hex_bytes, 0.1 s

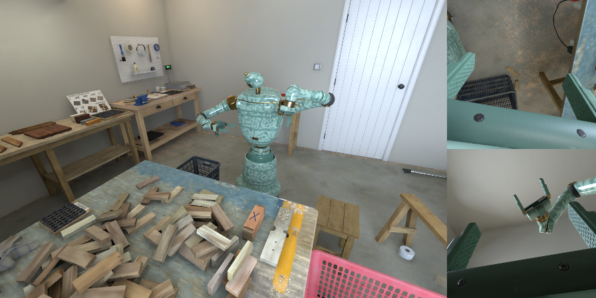R 30 525 1417, 87 0 -49, 49 0 87, 110. L 366 454 1247, -24 96 -13, -70 -26 -66, 110. Base. Camera 1511, -2 44 90, 100 4 0

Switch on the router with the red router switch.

80080080080080080000080080080080080080000086D8277FF
